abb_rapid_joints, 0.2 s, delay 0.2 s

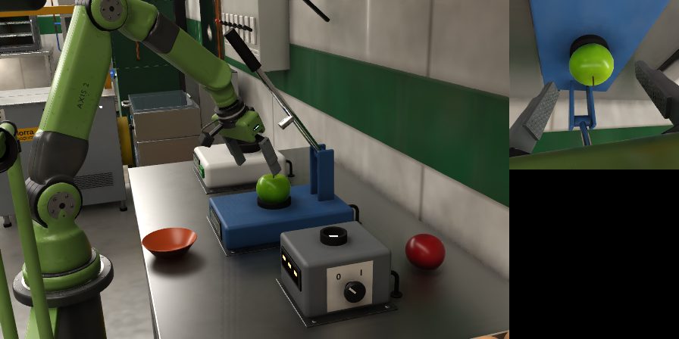R joints -27 20 108 -7 30 -10, 419 216 168, 39 21 -90, -48 88 0, 104. Camera 114 -936 544, 24 92 -31, 96 -26 -4
MoveAbsJ [-27.1,19.5,108.1,-6.8,30.0,-9.6], vmax, fine, tool0;
g_MoveTo 104.0;

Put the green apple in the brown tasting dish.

MoveAbsJ [-26.4,21.5,105.5,-7.4,31.0,-8.3], vmax, fine, tool0;
